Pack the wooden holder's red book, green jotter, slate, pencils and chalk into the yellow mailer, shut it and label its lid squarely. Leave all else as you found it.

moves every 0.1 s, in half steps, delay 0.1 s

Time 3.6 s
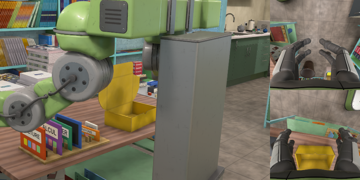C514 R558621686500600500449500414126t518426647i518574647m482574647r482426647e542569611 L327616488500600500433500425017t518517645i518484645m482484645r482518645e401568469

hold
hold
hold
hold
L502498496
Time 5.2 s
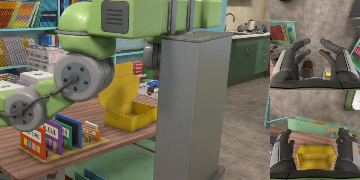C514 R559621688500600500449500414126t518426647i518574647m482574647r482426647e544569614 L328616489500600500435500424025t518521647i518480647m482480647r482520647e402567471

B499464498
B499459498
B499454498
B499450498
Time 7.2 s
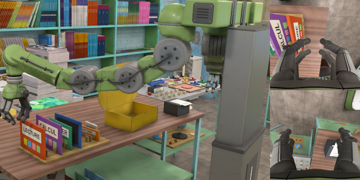C514 R628622779500600500446500416126t518426647i518574647m482574647r482426647e609570704 L389616589500600500432500427025t518521647i518480647m482480647r482520647e462567567

B499470499
B499476499
B500483499
B500490499
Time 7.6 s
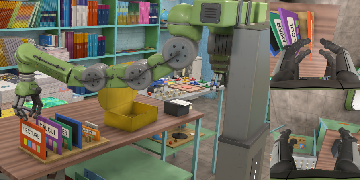C514 R636622789500600500446500416126t518426647i518574647m482574647r482426647e617570715 L397615600500600500432500427025t518521647i518480647m482480647r482520647e469567578

hold
hold
hold
hold
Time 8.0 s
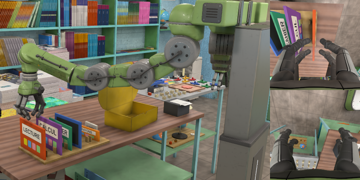C514 R638622791500600500445500416126t518426647i518574647m482574647r482426647e618570717 L398616603500600500431500427025t518521647i518480647m482480647r482520647e471567580

hold
hold
hold
hold
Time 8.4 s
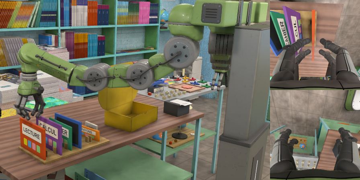C514 R638621791500600500445500416126t518426647i518574647m482574647r482426647e618569717 L398616603500600500431500427025t518521647i518480647m482480647r482520647e471567581

hold
L502502496
L503510501
L505522504
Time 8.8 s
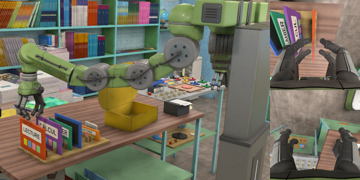C514 R637621791500600500445500416126t518426647i518574647m482574647r482426647e618570717 L398616603500600500431500427025t518521647i518480647m482480647r482520647e471567581

L505536504
L504546502t500497500i500503500m500503500r500497500
L503540501t500494500i500505500m500505500r500495500
L501526497r500495500
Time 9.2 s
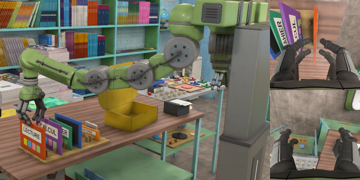C514 R638622791500600500445500416126t518426647i518574647m482574647r482426647e618569717 L399623604500600500431500427024t518520647i518480647m482480647r482520647e472570581

L499510496t500494500i500505500m500505500r500495500
Lt500494500i500505500m500505500r500495500
Lt500495500i500505500m500505500r500495500
Lt500494500i500505500m500505500r500495500
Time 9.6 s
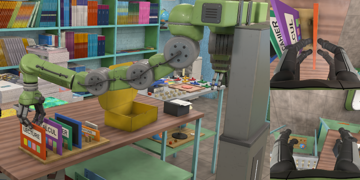C514 R637621791500600500445500416126t518426647i518574647m482574647r482426647e618570717 L398626604500600500431500427011t518513647i518486647m482486647r482514647e472571581

Lt500499500i500505500m500505500r500495500
Li500500499m500500499r500495500
Lt500491496i500512495m500512495r500488495
Lt500482491i500523488m500523488r500477488
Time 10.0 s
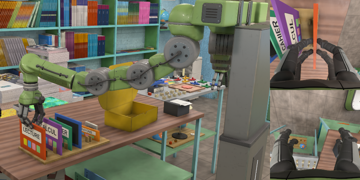C514 R638621791500600500445500416126t518426647i518574647m482574647r482426647e618569717 L398626604500600500431500427007t518511647i518488647m482488647r482510648e472571581

Lt500476486i500533480m500533480r500469480
L503486498501502502500t500477487i500532481m500532481r500470481
L503470498t500478488
L503444498501506504500r500471482
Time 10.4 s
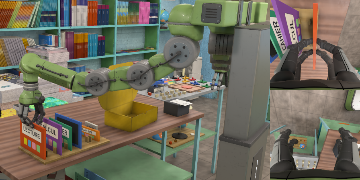C514 R637621791500600500445500416126t518426647i518574647m482574647r482426647e618570717 L398625604499600500431500428002t518508646i518489646m482490646r482508646e472572581

L502420496497512507500
L503398498498520511500
L504388499499524516500
L511388502498530518500
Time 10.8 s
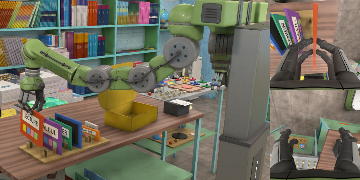C514 R638621791500600500445500416126t518426647i518574647m482574647r482426647e618569717 L398608604493600500424494435002t518508646i518489646m482490646r482508646e473569581

L519394506498532518500
L537412518498534518500
Re497498502 L553430531498534521500e556490510
Re499498503 L573452547498534521500e574502512
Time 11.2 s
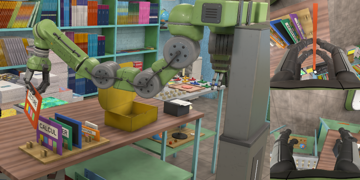C514 R637621791500600500445500416126t518426647i518574647m482574647r482426647e618569717 L403589607479598501413482453002t518508646i518489646m482490646r482508646e478565582

L589464558498534518500e579516516
Re499498503 L596474562498534518500e582520514
L596476562496534519500e583520511
L595480561496534519500
